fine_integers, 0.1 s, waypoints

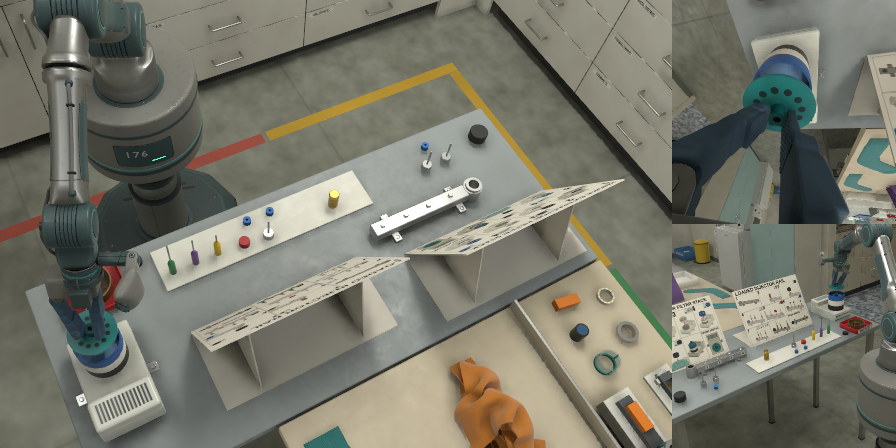R 727 -140 207, 37 -8 -93, 22 98 0, 19. Base. Camera 1268 51 1444, -46 22 -86, 28 96 9
72693,-14013,20715,2999,27433,-572,1897,0,0,0

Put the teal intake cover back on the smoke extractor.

72750,-14030,20209,2998,27435,-570,20,-28,0,0
